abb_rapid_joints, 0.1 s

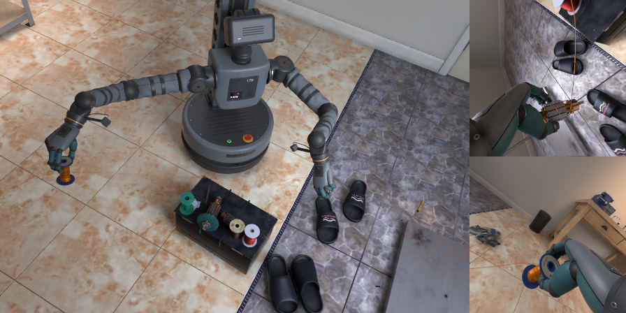R joints -2 87 41 62 60 -64 8, 379 -702 504, 28 -23 -93, 67 -65 36, 27, tips 15 24 123, 24 70 125, 7 63 125, -10 43 55, -22 42 50. L joints 75 32 -60 84 40 -90 -12, 579 217 363, 14 64 -75, -80 52 30, 34, tips 18 -20 125, 24 -71 126, 7 -68 126, -10 -43 56, -22 -42 51. Torso joints 84. Camera 1254 -508 1595, -57 26 -78, 29 95 11
T_ROB_R: MoveAbsJ [-1.6,86.6,41.2,62.4,59.6,-64.3,8.0], vmax, fine, tool0;
T_ROB_R: g_MoveTo 27.2;
T_ROB_R: Set_thumb [15.4,24.3,122.9];
T_ROB_R: Set_index [24.2,69.6,124.7];
T_ROB_R: Set_middle [6.6,63.4,124.7];
T_ROB_R: Set_ring [-9.9,42.7,55.5];
T_ROB_R: Set_little [-21.9,42.0,50.4];
T_ROB_L: MoveAbsJ [74.7,32.3,-60.0,83.9,40.0,-90.1,-12.2], vmax, fine, tool0;
T_ROB_L: g_MoveTo 34.2;
T_ROB_L: Set_thumb [17.8,-20.4,125.0];
T_ROB_L: Set_index [24.0,-71.4,126.0];
T_ROB_L: Set_middle [6.5,-67.9,125.7];
T_ROB_L: Set_ring [-10.3,-43.3,55.6];
T_ROB_L: Set_little [-22.0,-41.9,51.0];
Set_torso [84.4];

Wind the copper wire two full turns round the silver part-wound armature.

T_ROB_R: MoveAbsJ [-1.6,85.5,40.7,61.7,59.7,-60.5,8.6], vmax, fine, tool0;
T_ROB_R: g_MoveTo 12.3;
T_ROB_R: Set_thumb [17.4,50.3,116.0];
T_ROB_R: Set_index [22.1,55.0,120.9];
T_ROB_R: Set_middle [6.0,51.8,119.8];
T_ROB_R: Set_ring [-10.1,43.0,55.2];
T_ROB_R: Set_little [-21.6,42.0,50.4];
T_ROB_L: MoveAbsJ [74.9,34.5,-57.6,85.8,47.9,-91.3,-19.8], vmax, fine, tool0;
T_ROB_L: g_MoveTo 19.1;
T_ROB_L: Set_thumb [17.9,-57.3,112.5];
T_ROB_L: Set_index [21.5,-51.2,120.3];
T_ROB_L: Set_middle [5.7,-50.9,118.6];
T_ROB_L: Set_ring [-10.6,-42.6,56.0];
T_ROB_L: Set_little [-21.3,-40.9,51.9];
